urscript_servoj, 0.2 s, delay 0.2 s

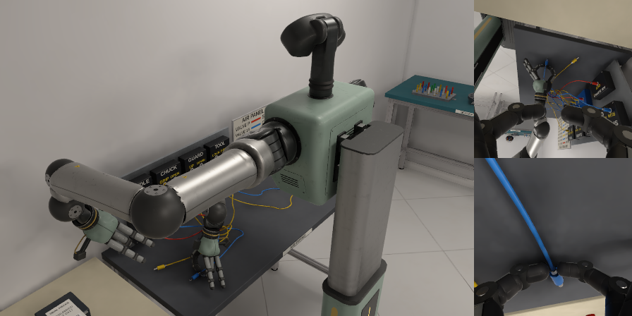R joints 55 -5 -104 75 -44 -24 -13, 354 220 3, 1 40 -92, -98 17 7, 8, tips 0 -14 129, 23 103 129, 0 12 130, -23 103 129. L joints 65 102 -67 100 -82 38 -80, 345 500 330, 8 -55 -83, 99 15 0, 17, tips 0 18 128, 23 -100 131, 0 -16 131, -23 -100 131. Torso joints 868. Base. Camera -517 976 1077, 59 -65 -47, -75 -66 -2
servoj([0.9531, -0.0801, -1.8123, 1.3005, -0.7691, -0.4220, -0.2342]) # right
rq_move(239) # right
set_thumb([0.000, -0.014, 0.129]) # right
set_index([0.023, 0.103, 0.129]) # right
set_middle([0.000, 0.012, 0.130]) # right
set_ring([-0.023, 0.103, 0.129]) # right
servoj([1.1403, 1.7791, -1.1765, 1.7413, -1.4318, 0.6663, -1.3993]) # left
rq_move(221) # left
set_thumb([0.000, 0.018, 0.128]) # left
set_index([0.023, -0.100, 0.131]) # left
set_middle([0.000, -0.016, 0.131]) # left
set_ring([-0.023, -0.100, 0.131]) # left
set_torso([0.868])
set_base([0.000, 0.000, 0.0000])

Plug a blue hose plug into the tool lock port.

servoj([0.9527, -0.0803, -1.8123, 1.2994, -0.7686, -0.4210, -0.2346]) # right
rq_move(254) # right
set_thumb([0.000, -0.008, 0.129]) # right
set_middle([0.000, 0.005, 0.131]) # right
rq_move(220) # left
set_thumb([0.000, 0.018, 0.129]) # left
set_index([0.023, -0.104, 0.128]) # left
set_middle([0.000, -0.017, 0.130]) # left
set_ring([-0.023, -0.104, 0.128]) # left
set_base([0.000, 0.000, 0.0002])
